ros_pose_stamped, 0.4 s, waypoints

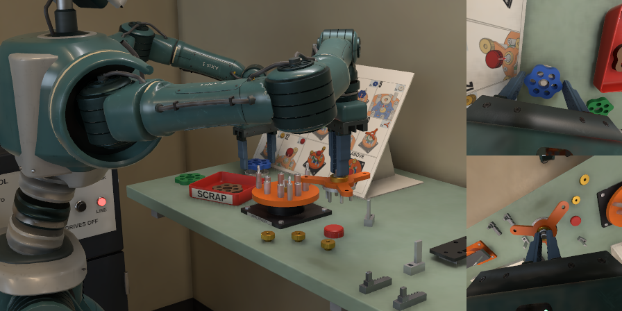R 443 -223 174, 1 0 -100, -1 100 0, 11. L 526 346 33, 1 0 -100, -97 -24 -1, 74. Base. Camera -191 -1375 554, 34 90 -26, 93 -36 -4
right_pose: {position: {x: 0.4427, y: -0.2233, z: 0.1737}, orientation: {x: -0.004, y: 1.000, z: 0.001, w: 0.005}}
right_gripper: {position: 0.0111}
left_pose: {position: {x: 0.5258, y: 0.3461, z: 0.0333}, orientation: {x: -0.786, y: 0.618, z: -0.004, w: 0.002}}
left_gripper: {position: 0.0741}
base: {forward: 0.0000, left: 0.0000, turn_left: 0.000}

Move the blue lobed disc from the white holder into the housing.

right_pose: {position: {x: 0.4425, y: -0.2233, z: 0.1749}, orientation: {x: -0.004, y: 1.000, z: 0.001, w: 0.005}}
right_gripper: {position: 0.0004}
left_pose: {position: {x: 0.5216, y: 0.3286, z: 0.1011}, orientation: {x: -0.787, y: 0.618, z: -0.004, w: 0.002}}
left_gripper: {position: 0.0641}
base: {forward: -0.0002, left: -0.0001, turn_left: 0.000}
